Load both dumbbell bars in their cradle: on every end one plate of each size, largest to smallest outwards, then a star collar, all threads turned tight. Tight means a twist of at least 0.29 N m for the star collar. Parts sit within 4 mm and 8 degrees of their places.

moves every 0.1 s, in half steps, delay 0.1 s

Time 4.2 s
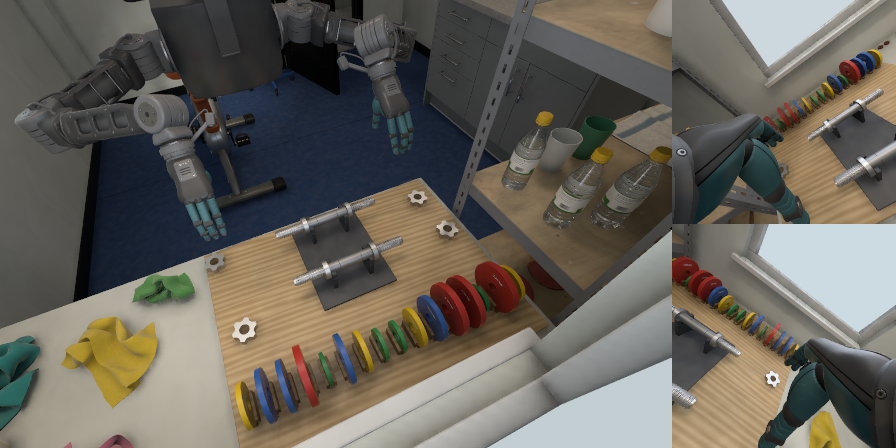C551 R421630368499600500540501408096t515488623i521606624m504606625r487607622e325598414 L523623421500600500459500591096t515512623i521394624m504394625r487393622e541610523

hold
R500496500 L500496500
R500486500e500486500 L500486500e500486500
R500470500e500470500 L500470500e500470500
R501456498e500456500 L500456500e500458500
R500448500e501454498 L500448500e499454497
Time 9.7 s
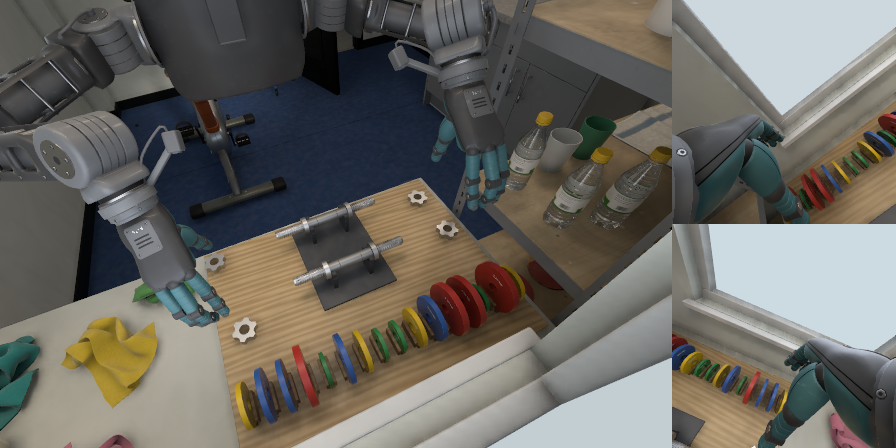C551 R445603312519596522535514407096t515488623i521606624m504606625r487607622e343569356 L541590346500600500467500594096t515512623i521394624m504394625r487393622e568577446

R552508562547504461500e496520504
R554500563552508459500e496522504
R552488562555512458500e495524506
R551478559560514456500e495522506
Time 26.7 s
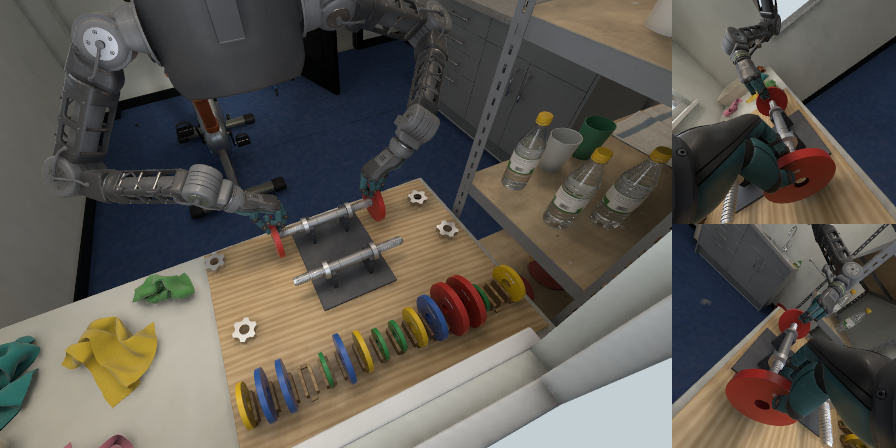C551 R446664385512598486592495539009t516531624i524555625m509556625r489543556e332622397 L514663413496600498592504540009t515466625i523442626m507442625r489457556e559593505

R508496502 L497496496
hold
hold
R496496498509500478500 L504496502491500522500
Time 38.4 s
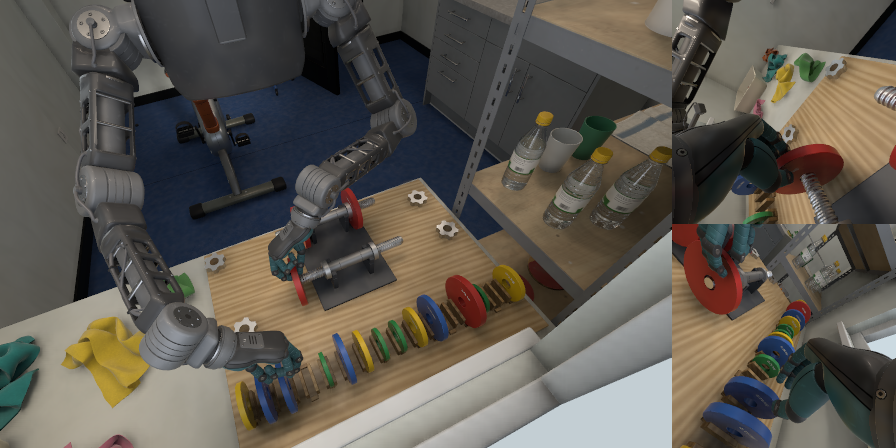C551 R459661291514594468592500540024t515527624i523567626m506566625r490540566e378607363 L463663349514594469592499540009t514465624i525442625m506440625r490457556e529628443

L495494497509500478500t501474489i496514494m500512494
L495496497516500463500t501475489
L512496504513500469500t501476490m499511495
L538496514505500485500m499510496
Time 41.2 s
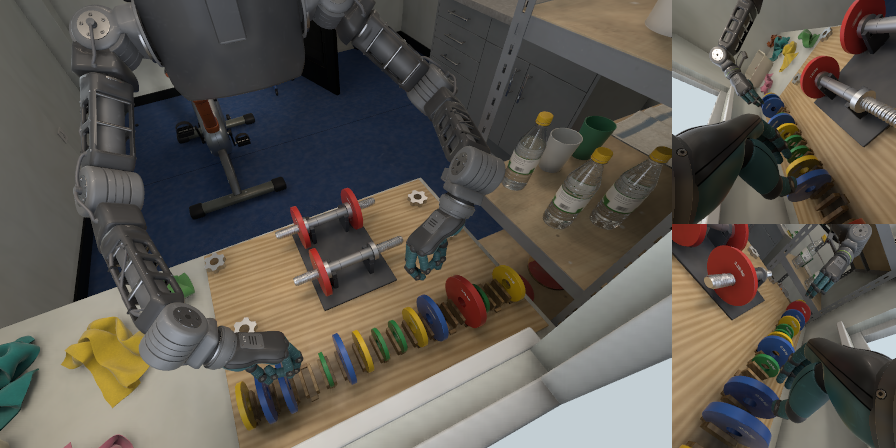C551 R459661291514594468592500540024t515527624i523567626m506566625r490540566e378607363 L538649339517594471592495539027t515474624i524432626m507432625r490460566e553610447

L592520481498500504500
L563514487
L535508493
L515504496
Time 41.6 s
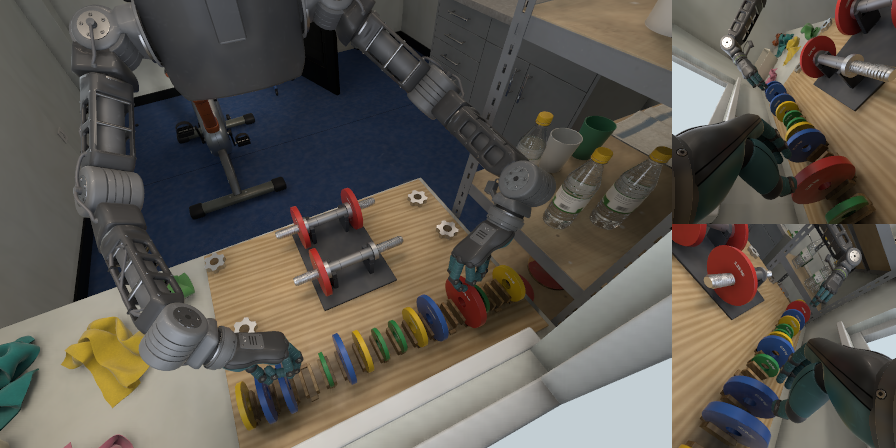C551 R459661291514594468592500540024t515527624i523567626m506566625r490540566e378607363 L561654334513594469592501539027t515474624i524432626m507432625r490460566e552607440

hold
L500502500
hold
hold
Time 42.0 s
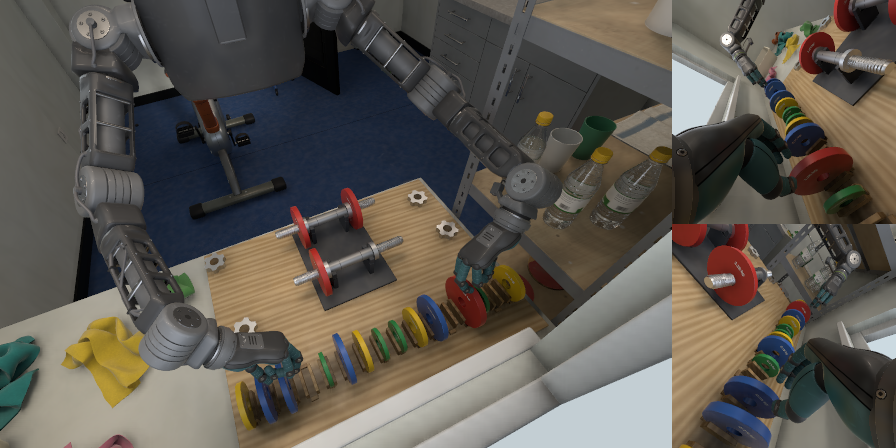C551 R459661291514594468592500540024t515527624i523567626m506566625r490540566e378607363 L563655334513594469592500539027t515474624i524432626m507432625r490460566e552606439

hold
hold
L499500502
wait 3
L499512502
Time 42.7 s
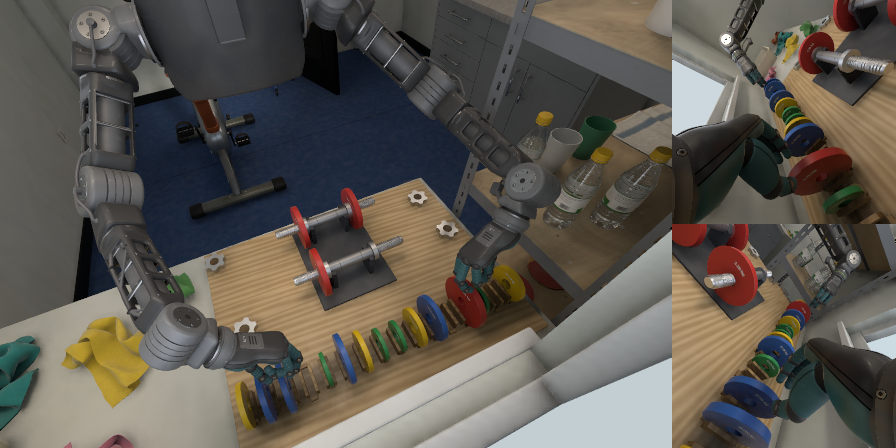C551 R459661291514594468592500540024t515527624i523567626m506566625r490540566e378607363 L563655334514594469592500539027t515474624i524432626m507432625r490460566e552607439

L496526503
L496542503
L497546501t500496500i500506500m500504500
L498542499
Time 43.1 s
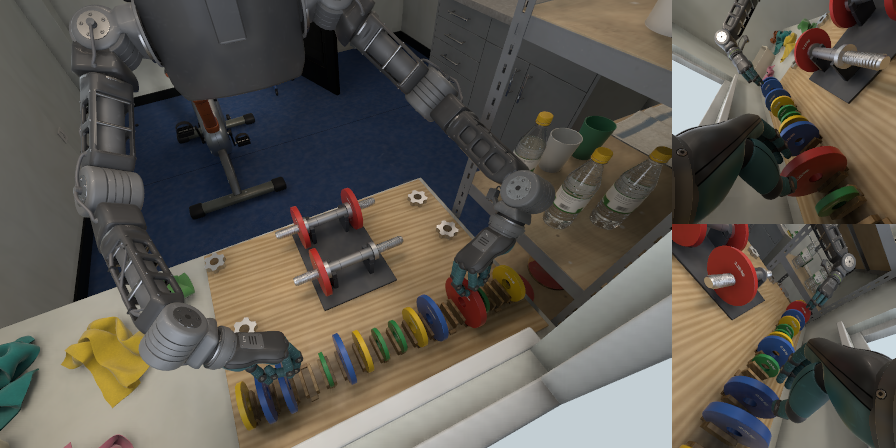C551 R459661291513594468592500540024t515527624i523567626m506566625r490540566e378607363 L563661335513594469592500539027t515474624i524432626m507432625r490460566e551608439

L498532499t500496500i500506499m500504500
L498518499t500496500i500506499m500504500
Li500505500m500504500
Lt499496500i500499500m500505500
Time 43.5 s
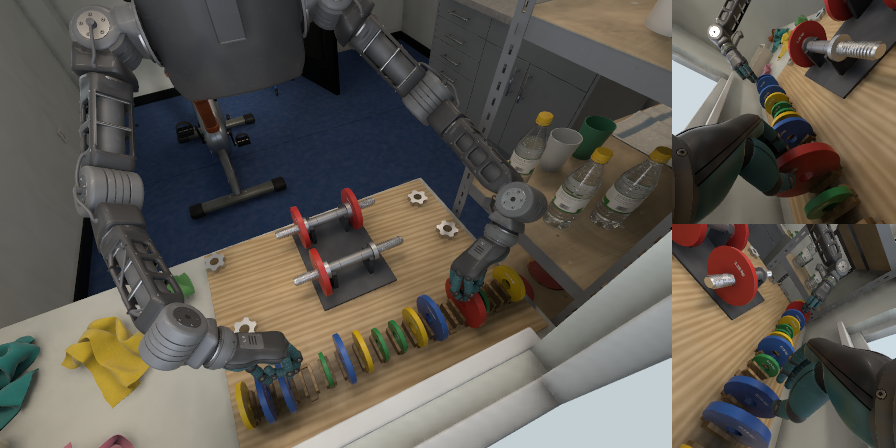C551 R459661291513594468592500540024t515527624i523567626m506566625r490540566e378607363 L562666334513594469592500539015t516469624i524440625m507438625r490460566e549610438

Lt499501500m500505500
Lm500502500
Lt501489497i499507499m499504498r500500499
Lt502477492i498513496m499509495r500500497
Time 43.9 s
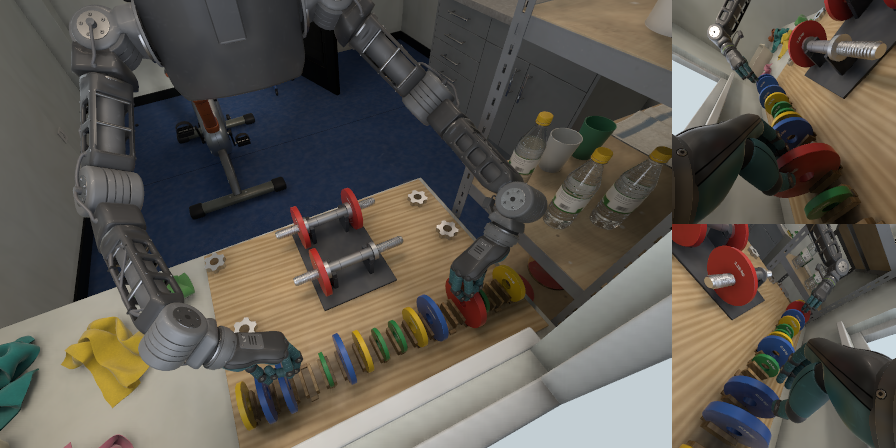C551 R459661291513594468592500540024t515527624i523567626m506566625r490540566e378607363 L562666334513594469592500539014t515469624i524439625m507441626r490460566e549610438

Lt503471488i497516495m499513493
Lr500500497
L500498500i498515494m499514493r500500497
L500494500r500500497
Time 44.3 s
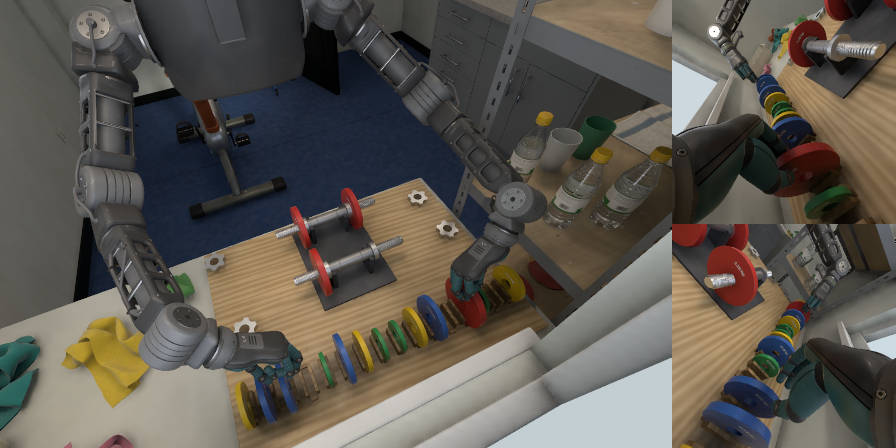C551 R459661291514594468592500540024t515527624i523567626m506566625r490540566e378607363 L562666334513594469592500539009t515465624i523441626m507441625r490460562e549610438

L500488500r500500497
L502478501
L503468499m499513494r500499497
L502454496
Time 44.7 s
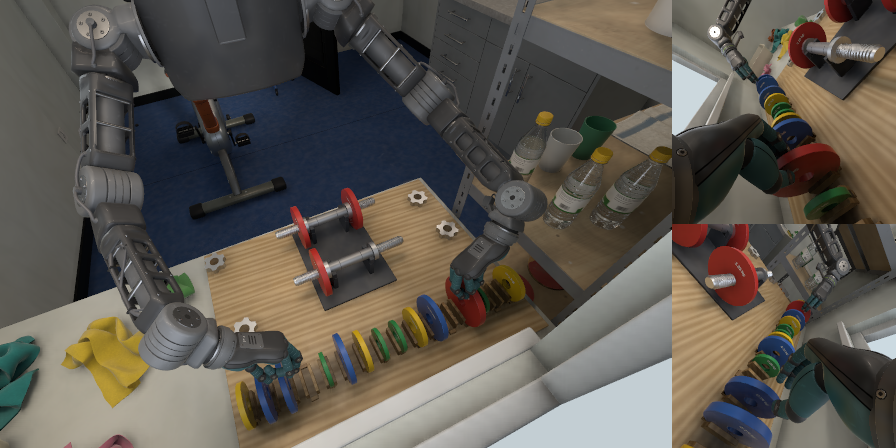C551 R459661291513594469592500540024t515527624i523567626m506566625r490540566e378607363 L562665335513594469592500540009t516466624i524442625m507442625r490460559e549609439

L502448496
L499442502r500499499
L495448511
L487454525
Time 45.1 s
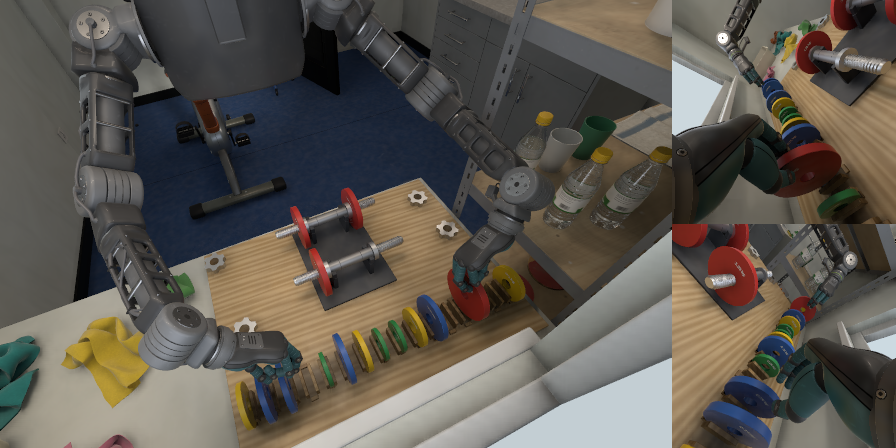C551 R459661291513594468592500540024t515527624i523567626m506566625r490540566e378607363 L562656335514594469592500540009t516466624i525442625m507442625r490458557e551608440

L482462540r499499499
L478468549
L472478555
L468492564
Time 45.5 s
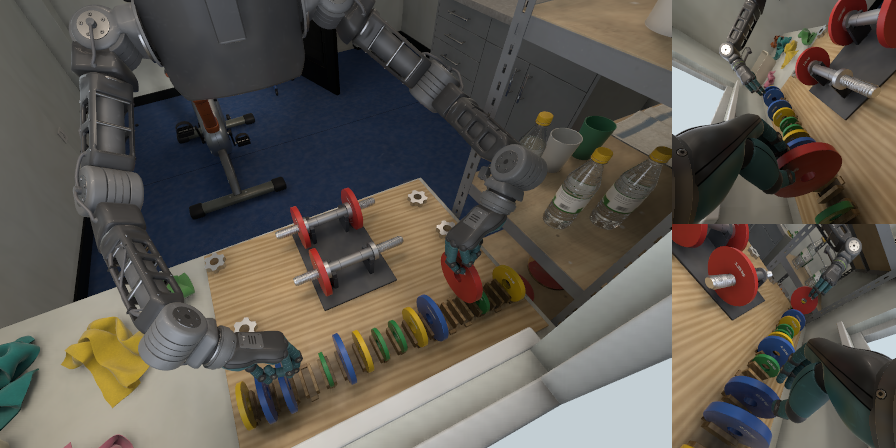C551 R459661291514594469592500540024t515527624i523567626m506566625r490540566e378607363 L558651344514594469592500540009t516466624i525442625m507442625r489457556e555608450

L463506573
L459520582
L456526588
L455528589
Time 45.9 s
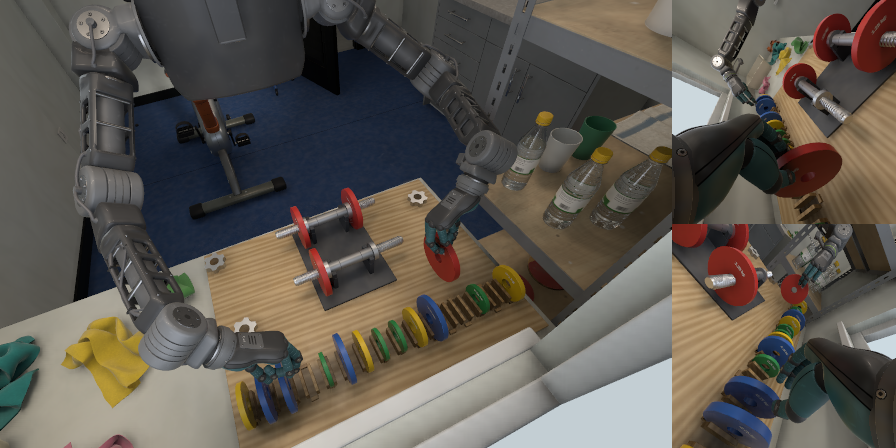C551 R459661291514594469592500540024t515527624i523567626m506566625r490540566e378607363 L549654359514594469592500540009t516466624i525442625m507442625r489457556e558609466

L457526586e511474586
L462524575e509470572
L470518561e506472555
L479512543e504478540
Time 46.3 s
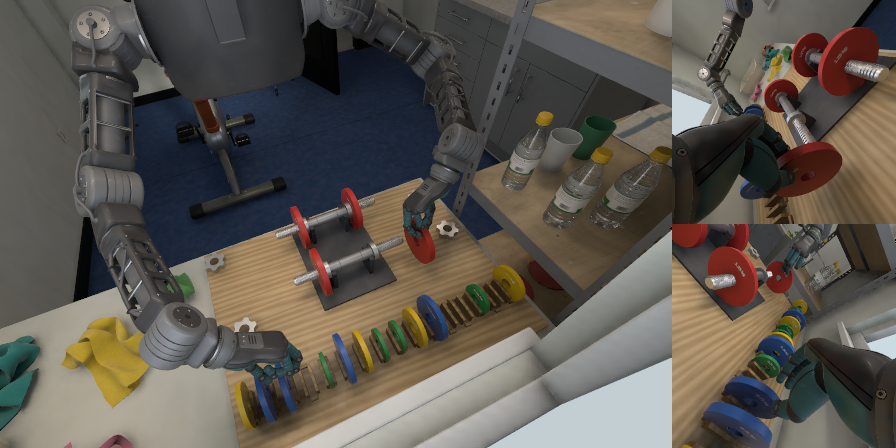C551 R459661291514594469592500540024t515527624i523567626m506566625r490540566e378607363 L541661376514594469592500539009t516466624i525442625m507442625r489457556e560605484

L485506530e504482527
L492500516e504488515
L496494507e504490506
Le502494501
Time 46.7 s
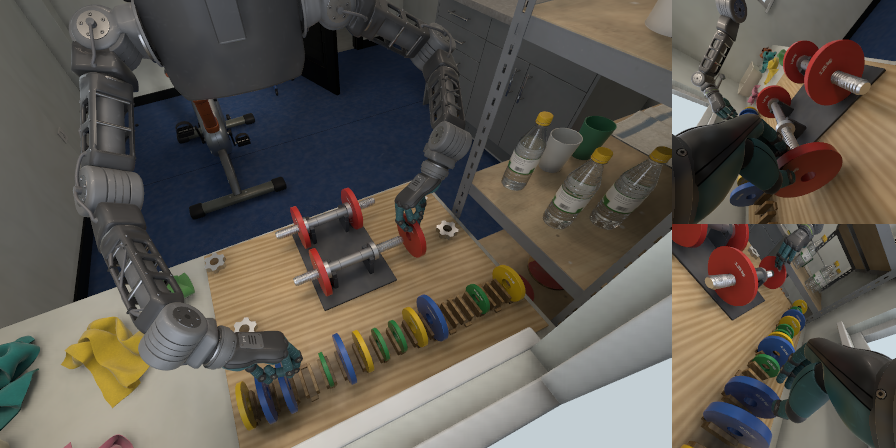C551 R459661291513594469592500540024t515527624i523567626m506566625r490540566e378607363 L537663381513594469592500539009t516466624i525442625m507442625r489457556e560602490

hold
hold
L502494501
hold
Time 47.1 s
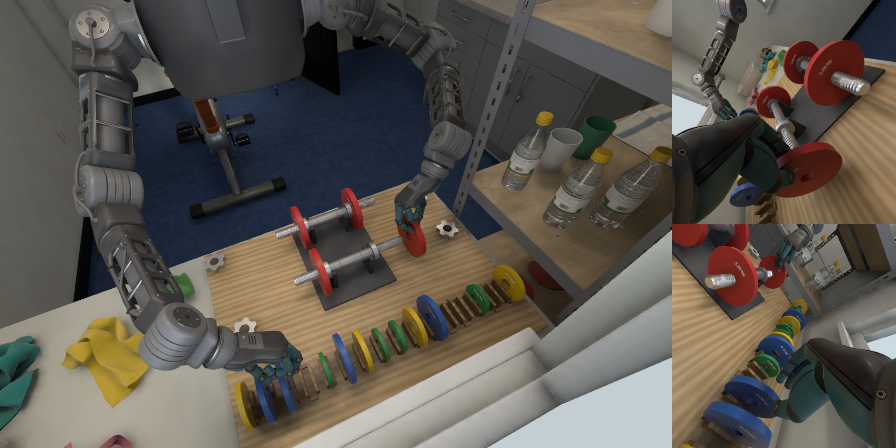C551 R459661291513594468592500540024t515527624i523567626m506566625r490540566e378606363 L537663381513594469592500539009t516466624i525442625m507442625r489457556e560601490

L503492499500498500500
hold
hold
hold
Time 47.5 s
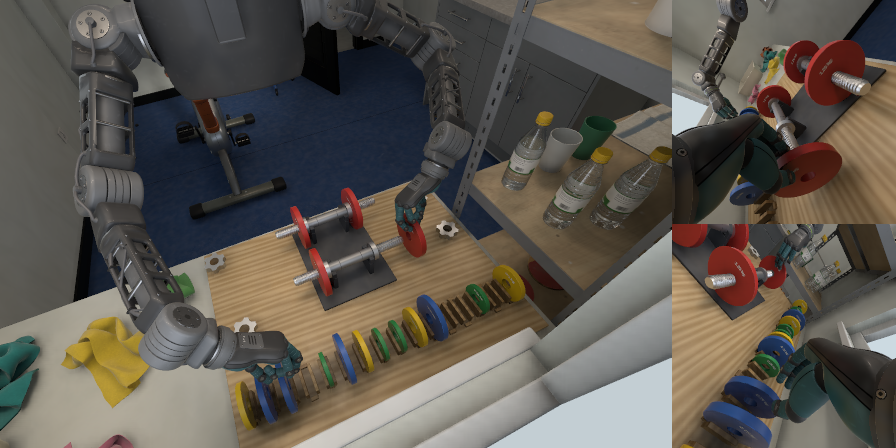C551 R459661291513594468592500540024t515527624i523567626m506566625r490540566e378606363 L538663381513594469592500540009t516466624i525442625m507442625r489457556e560601490

hold
hold
L503492499
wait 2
Lt501473488i496515493
hold
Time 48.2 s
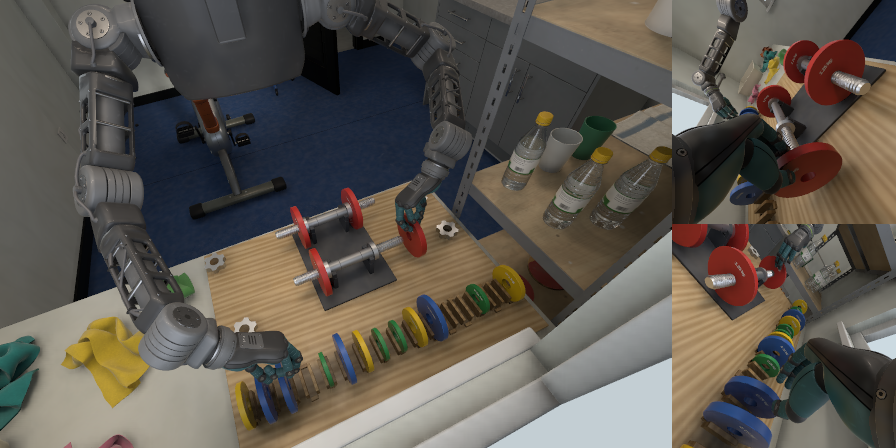C551 R459661291513594468592500540024t515527624i523567626m506566625r490540566e378606363 L538663381514594469592500540009t516466624i525442625m507442625r489457556e560601490

L499490497499500502500
L496486494498500504500
L489484490497500505500
L479484487496500507500
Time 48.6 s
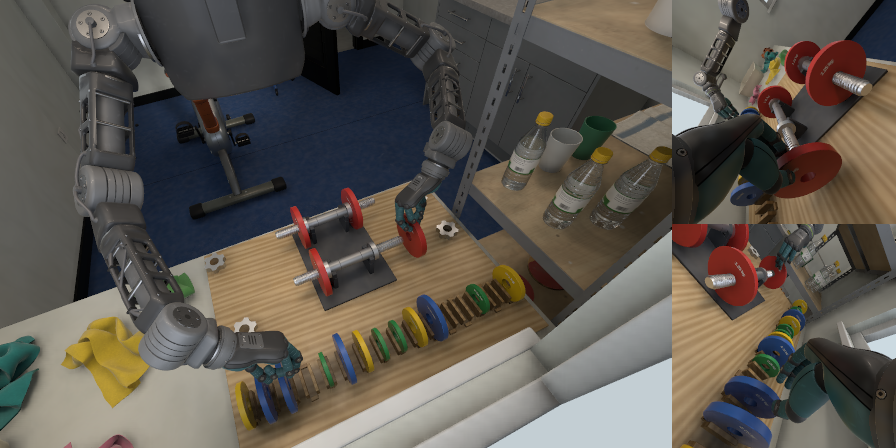C551 R459661291513594468592500540024t515527624i523567626m506566625r490540566e378606363 L537663381512594468592501540009t516466624i523442625m507442625r489457556e560602490

L477486488
L482490491
L492494494
L495498497
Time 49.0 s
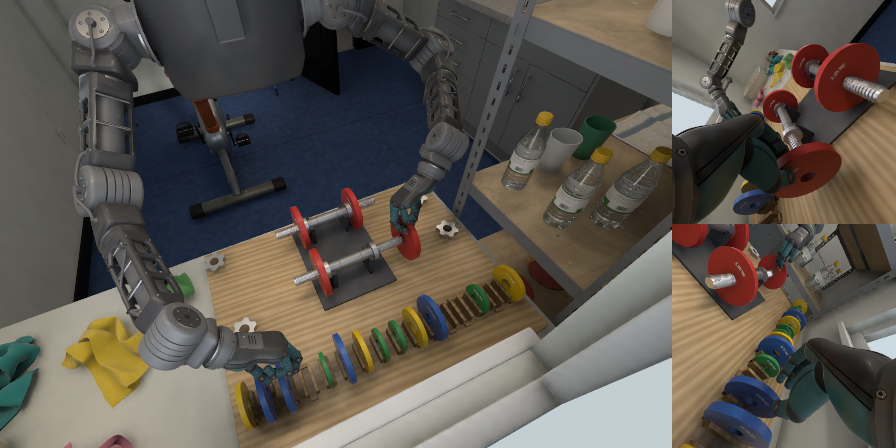C551 R459661291513594468592500540024t515527624i523567626m506566625r490540566e378606363 L533661379509594467592505540009t516466624i523442625m507442625r489457556e559604489

L495498497
L493498496
L492496494
L489494495
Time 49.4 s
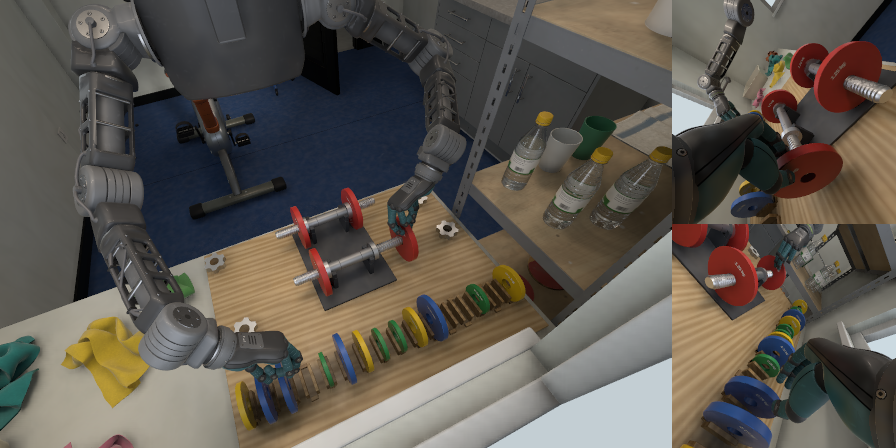C551 R459661291513594468592500540024t515527624i523567626m506566625r490540566e378606363 L532663378509594467592505540009t516466624i523442625m507442625r489457556e558605488

L489492495
hold
hold
hold
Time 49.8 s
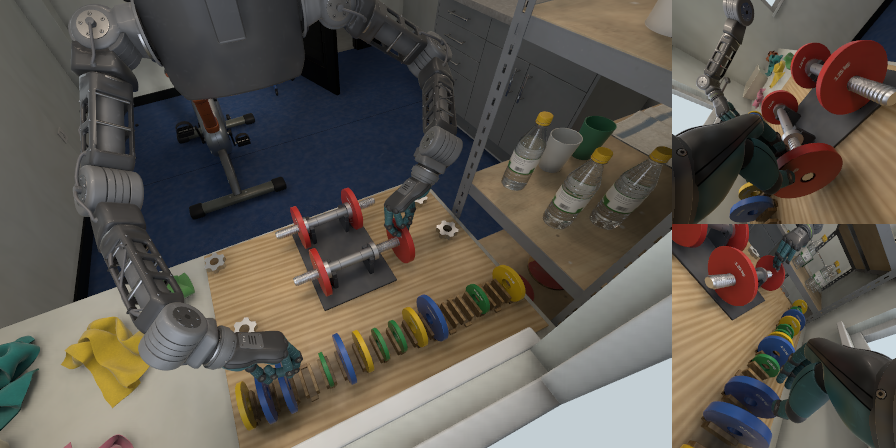C551 R459661291513594468592500540024t515527624i523567626m506566625r490540566e378606363 L530663377509594467592505540009t516466624i523442625m507442625r489457556e558606487

L504494502491500522500t500474489i498514494m498512494
L504498502482500540500
L489498495486500533500t500476490i498513495m498511494
L466496483
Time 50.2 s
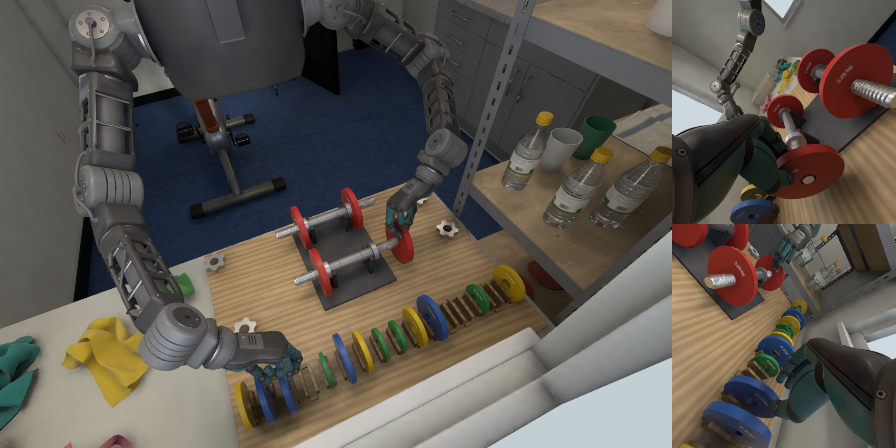C551 R459661291514594468592500540024t515527624i523567626m506566625r490540566e378606363 L530663377496592462590520539009t515466624i524442625m507441626r489457556e556608490

L445494475t502477491i498512496
L436502472t502482494i498508497m500509496
L441502475t500494499i499503499m500503499
L452502480t500501500i500499500m500499500
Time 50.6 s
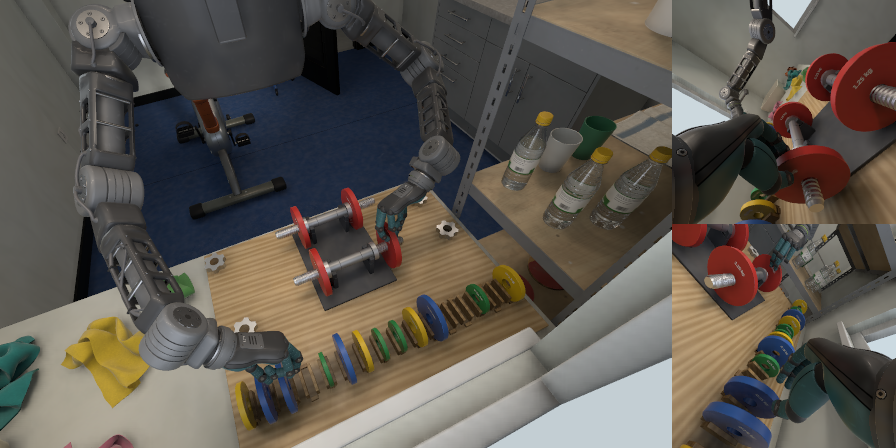C551 R459661291513594468592500540024t515527624i523567626m506566625r490540566e378606363 L521663373491591459589525538010t514467624i524443625m506440626r489457556e553613487

L470502489499500502500t500503500i500497500m500497500
Lt500503499i500494500m500494500
Lt501505499i500491500m500492500r500502504
L498500504t503504499i500492500r500501505
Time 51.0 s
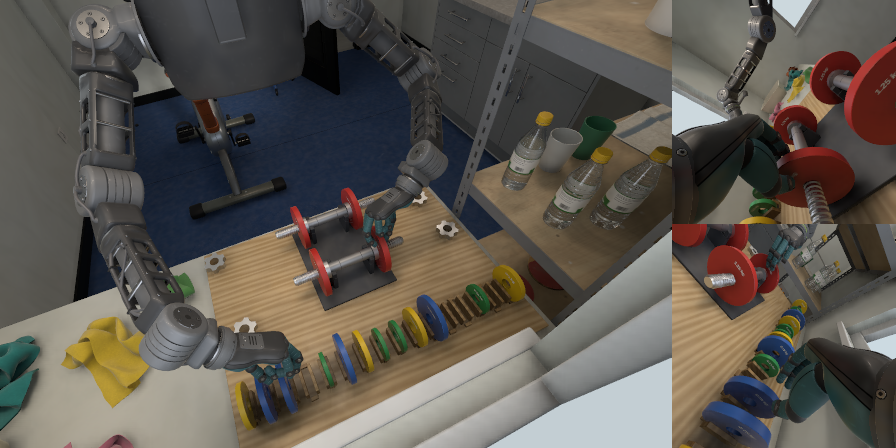C551 R459661291513594468592500540024t515527624i523567626m506566625r490540566e378606363 L514663370491591459589526538019t512473625i524440625m506437626r489457556e551615484

L499478506r501501505
L504452509t502500500r501501506
L512440504504500497500m500500499
L518444491506500496500t500497501i500501501m500502500r500501504
